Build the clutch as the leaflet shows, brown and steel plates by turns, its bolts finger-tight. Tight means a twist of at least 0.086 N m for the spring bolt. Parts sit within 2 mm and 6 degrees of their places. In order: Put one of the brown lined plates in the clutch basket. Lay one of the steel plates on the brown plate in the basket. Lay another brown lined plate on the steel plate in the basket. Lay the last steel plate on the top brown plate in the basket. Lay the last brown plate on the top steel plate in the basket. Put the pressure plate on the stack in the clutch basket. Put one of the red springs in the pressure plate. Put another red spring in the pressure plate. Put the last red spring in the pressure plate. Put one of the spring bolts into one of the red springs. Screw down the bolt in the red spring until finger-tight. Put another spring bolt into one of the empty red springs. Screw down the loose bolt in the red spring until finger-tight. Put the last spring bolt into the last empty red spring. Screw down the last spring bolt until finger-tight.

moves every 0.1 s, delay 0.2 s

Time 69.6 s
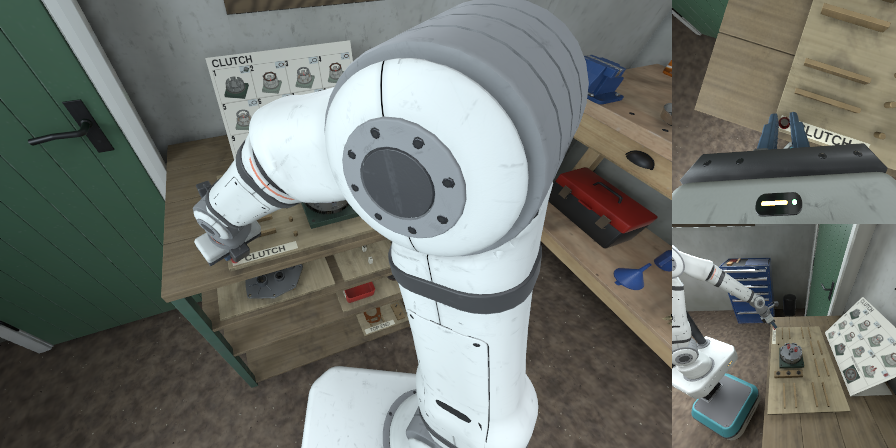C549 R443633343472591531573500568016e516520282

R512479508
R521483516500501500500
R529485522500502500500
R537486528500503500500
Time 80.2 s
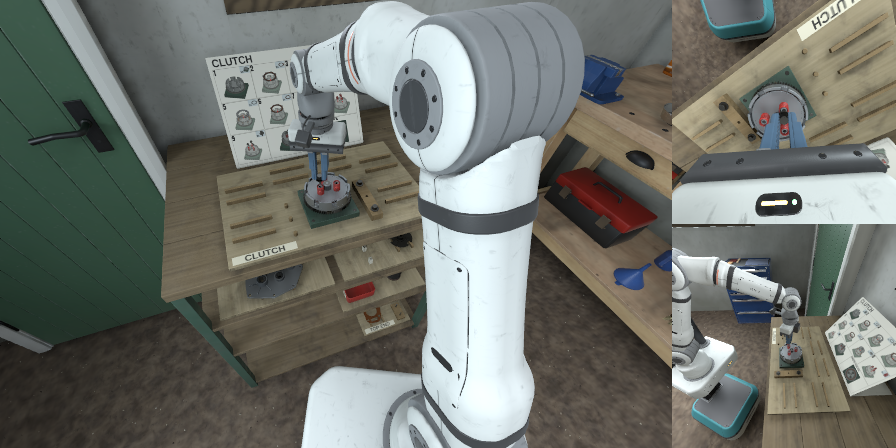C549 R491611382500600500401500512012e527524301

R500504500
R500509500
R500512499
R500510500
R500506500
R500503500
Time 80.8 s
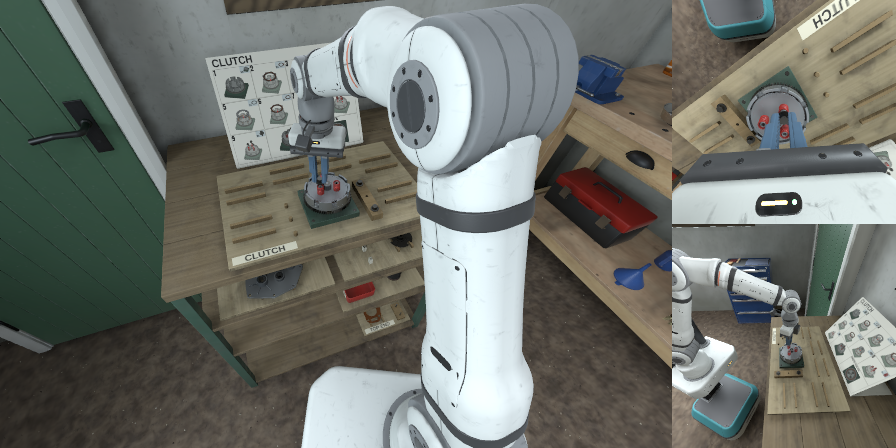C549 R491614382500600500401500512012e526525302

R500501500
hold
hold
R500501500500512500500
R500501500500526500500
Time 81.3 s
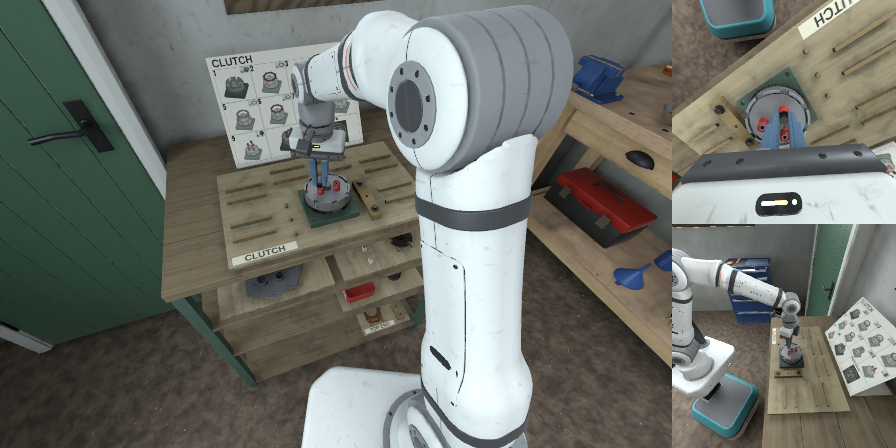C549 R491616382500600500401500512012e526525303

R500501500500543500500
R500501500500555500500
R500501500500562500500
R500501500500564500500
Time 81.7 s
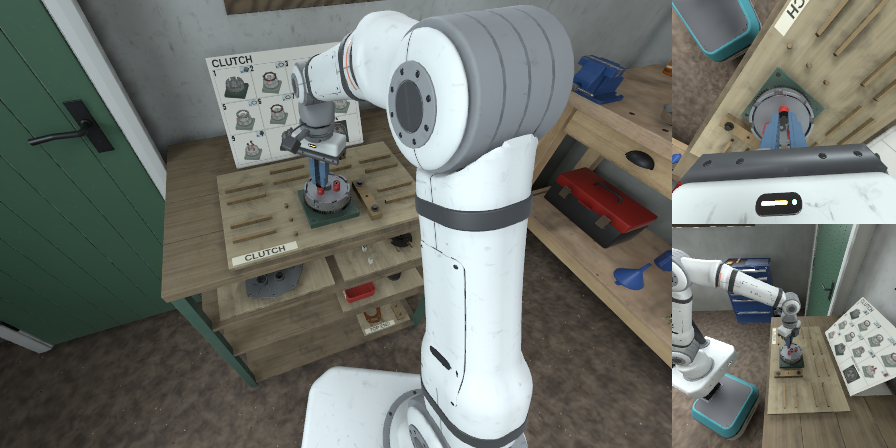C549 R491616382500600500414500550012e526525303

R500501500500564499500
R500501500500564499500
R500501500500564500500
R500501500500564500500
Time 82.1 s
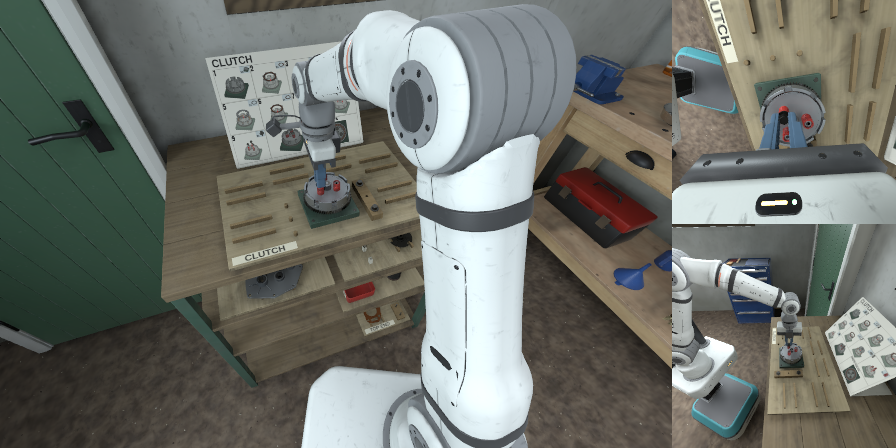C549 R491616382500600500472500596012e526525302

R500501500500564500500
R500501500499564500500
R500501500499564500500
R500501501500564500500
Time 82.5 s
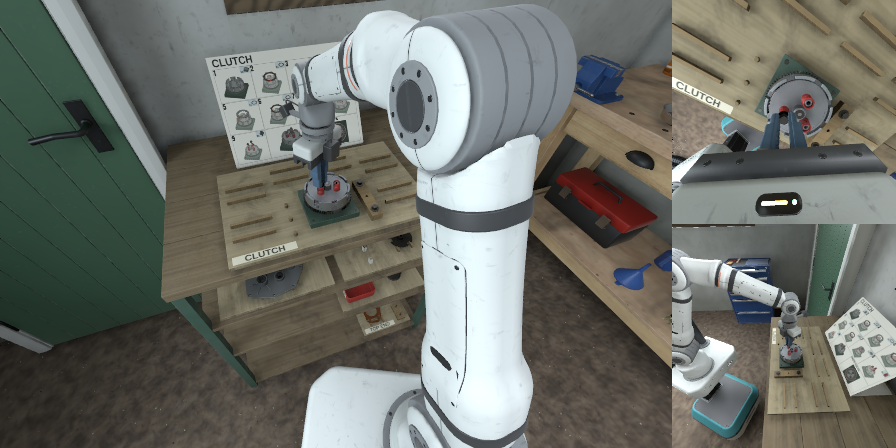C549 R491616382500600501565500576012e526525302

R500501501500563500500
R500501501500563500500
R500501501500564500500
R500501501500564500500
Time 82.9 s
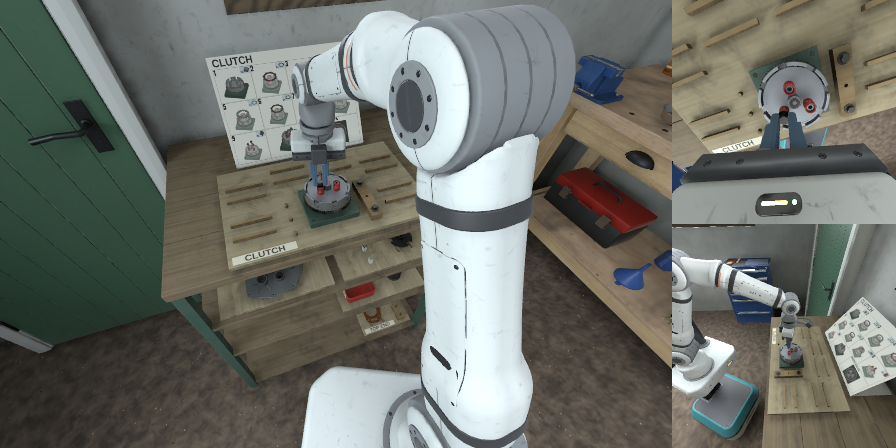C549 R491616382500600500599500510012e526525303

R500501500500564500500
R500501500500563500500
R500501500500563500500
R500501500499564500500
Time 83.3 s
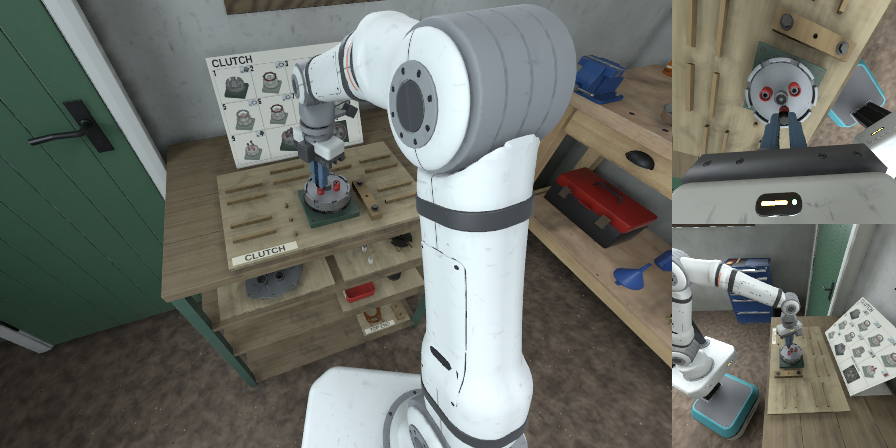C549 R491616382500600501564501423012e526525302

R500501500499564500500
R500501500499562500500
R500501500500551499500
R500501500500538499510
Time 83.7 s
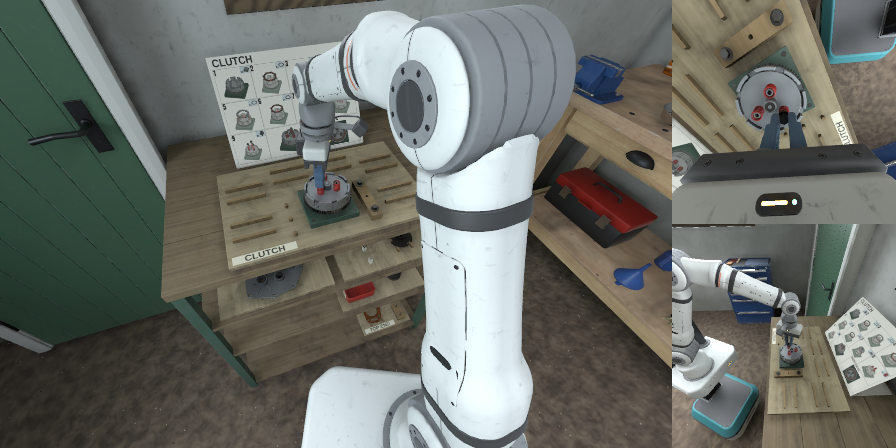C549 R491616382500600500482500402012e526525302

R500501500500521500508
hold
hold
R500499500500498500500
